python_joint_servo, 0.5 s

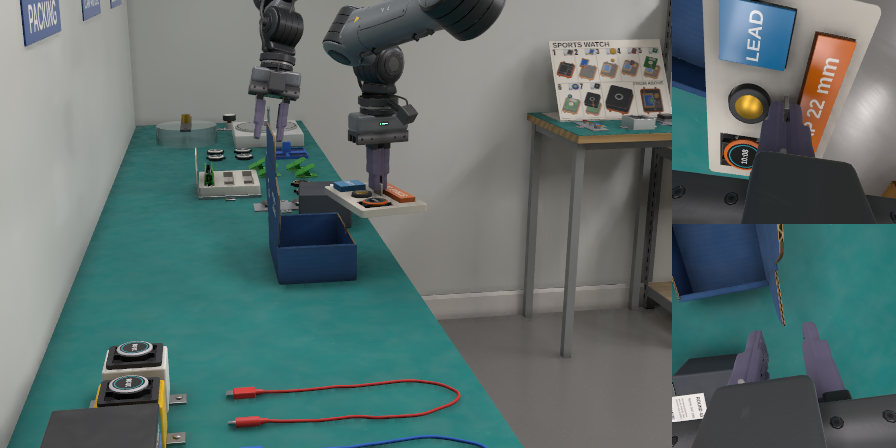R joints 49 35 -79 84 -54 -23 28, 485 -126 215, 15 27 -95, 98 6 17, 32. L joints 32 22 -75 91 -75 -52 70, 297 66 159, 0 0 -100, -96 -27 0, 3. Torso joints 714. Base. Camera 496 1607 521, -8 -96 -27, -100 8 -1
right.servo_j([0.863, 0.612, -1.371, 1.472, -0.937, -0.405, 0.482])
right.gripper.move(0.032)
left.servo_j([0.552, 0.389, -1.305, 1.595, -1.315, -0.916, 1.219])
left.gripper.move(0.003)
torso.move(0.714)
base.move(0.000, 0.000, 0.000)

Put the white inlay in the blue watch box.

right.servo_j([0.862, 0.611, -1.371, 1.471, -0.935, -0.405, 0.481])
left.servo_j([0.703, 0.175, -1.367, 1.115, -1.107, -0.746, 0.733])
left.gripper.move(0.000)
